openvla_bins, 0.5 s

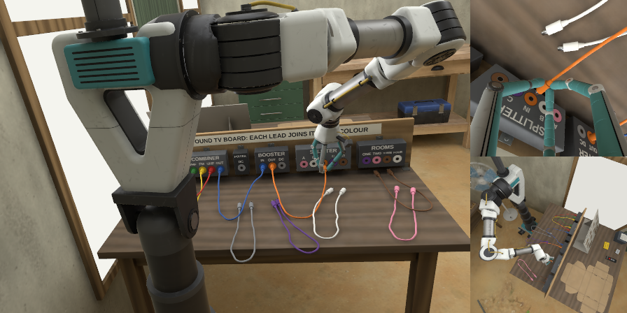R 312 44 1206, 10 73 67, -99 14 -1, 8, tips 0 -14 200, 6 6 198, -7 6 197. Base. Camera 616, -11 -91 -40

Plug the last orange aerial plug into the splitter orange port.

128 127 129 128 128 128 0 128 128 128 129 128 128 127 128 129 128 128 128
